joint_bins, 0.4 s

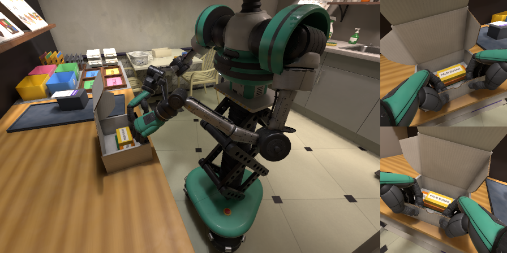R joints 25 44 -41 124 27 -65 66, 455 -74 884, 3 41 -91, 100 -5 2, 0, tips 16 46 120, 17 57 124, 4 58 124, -12 59 121, -28 60 109. L joints 17 15 -31 118 15 -75 46, 460 5 885, -1 -42 -91, -100 1 0, 1, tips 16 -40 123, 19 -56 125, 5 -56 124, -13 -56 122, -27 -56 109. Torso joints 279. Base. Camera 545 564 1291, -37 -74 -57, -90 44 0

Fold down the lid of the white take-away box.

128 128 128 128 128 128 128 0 128 128 128 128 128 128 128 128 128 128 128 128 128 128 128 138 129 143 140 151 110 123 31 128 135 128 128 125 128 128 125 128 128 123 128 128 122 128 128 128 128 128
